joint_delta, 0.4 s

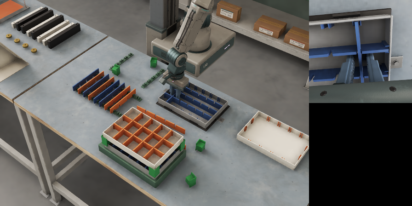R joints 37 30 -37 132 39 29 -16, 190 -340 28, 0 0 -100, -100 -1 0, 20. Torso joints 529. Base. Camera 1010 -1481 1345, -46 55 -70, 77 63 0

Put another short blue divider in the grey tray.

R464471458496457532537500 B500500500
